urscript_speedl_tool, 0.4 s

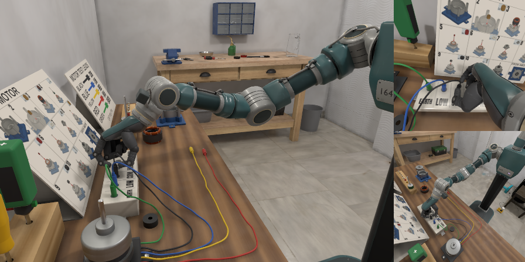R -203 336 566, -5 91 -41, -100 -1 10, 8, tips 20 32 106, 18 64 108, 6 44 64, -10 42 57, -22 41 52. Base. Camera 1222, 0 38 92, 100 1 0

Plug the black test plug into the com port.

speedl(in_tool([0.000, 0.000, -0.013, 0.03, -0.63, 0.01]), a=5)
rq_move(232)
set_thumb([-0.003, -0.002, 0.000])
set_index([0.000, 0.000, 0.000])
set_middle([0.000, -0.001, 0.016])
set_ring([0.000, -0.003, 0.011])
set_little([0.002, -0.003, 0.010])
set_base([0.000, 0.000, 0.000])
